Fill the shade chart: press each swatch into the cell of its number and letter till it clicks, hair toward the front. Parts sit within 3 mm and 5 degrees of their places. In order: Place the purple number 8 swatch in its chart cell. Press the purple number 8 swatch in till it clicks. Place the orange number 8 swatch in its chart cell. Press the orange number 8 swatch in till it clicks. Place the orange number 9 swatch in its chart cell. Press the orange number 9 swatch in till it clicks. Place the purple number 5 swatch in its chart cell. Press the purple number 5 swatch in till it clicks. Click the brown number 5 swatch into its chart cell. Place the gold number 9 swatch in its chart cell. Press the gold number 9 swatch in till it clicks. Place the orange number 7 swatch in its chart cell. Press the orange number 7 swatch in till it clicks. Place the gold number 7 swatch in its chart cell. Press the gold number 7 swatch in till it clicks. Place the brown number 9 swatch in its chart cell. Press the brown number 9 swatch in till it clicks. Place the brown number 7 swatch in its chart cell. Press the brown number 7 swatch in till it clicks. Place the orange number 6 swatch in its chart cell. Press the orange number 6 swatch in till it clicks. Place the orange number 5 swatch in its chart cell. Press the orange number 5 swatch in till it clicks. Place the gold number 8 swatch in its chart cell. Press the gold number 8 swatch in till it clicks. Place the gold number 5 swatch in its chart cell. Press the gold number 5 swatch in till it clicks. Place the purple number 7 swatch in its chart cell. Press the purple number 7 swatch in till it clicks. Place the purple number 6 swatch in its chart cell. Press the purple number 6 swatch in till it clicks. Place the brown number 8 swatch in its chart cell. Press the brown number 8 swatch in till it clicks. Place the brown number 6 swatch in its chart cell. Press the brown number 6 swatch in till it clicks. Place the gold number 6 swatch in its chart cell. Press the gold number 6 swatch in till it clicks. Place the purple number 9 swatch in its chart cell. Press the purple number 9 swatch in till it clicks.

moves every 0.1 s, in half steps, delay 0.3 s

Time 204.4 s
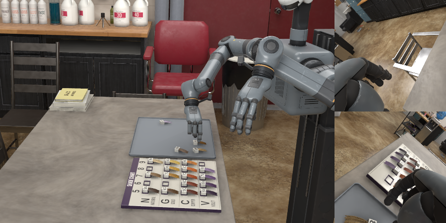C522 R535713705500600496508496400023t517519623i526573625m506544575r487540567e579632797 L558630550499600499555501584096t517513622i529394623m506393625r482393621e651625553

R502524501t500502500i500498500
R502518501t499508500i499492500
R500512500t500511500i499489500
Rt500511500i499489500
Rt500508500i499495500
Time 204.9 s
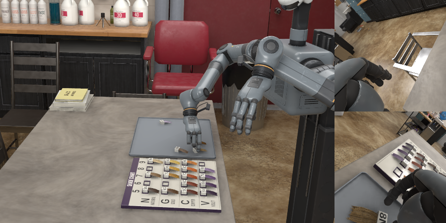C522 R535722705500600497509496400019t517522623i526571625m506544575r487540567e579638795 L558630550499600499555501584096t517513622i529394623m506393625r482393621e651625553

Rt501501499i500496498
Rt501505498i499492497m500500497r500500497
Rt502509497i499488496
Rt501511497i499490497m500500497r500500497
R500498500t501512497i499489497m500500497r500500497
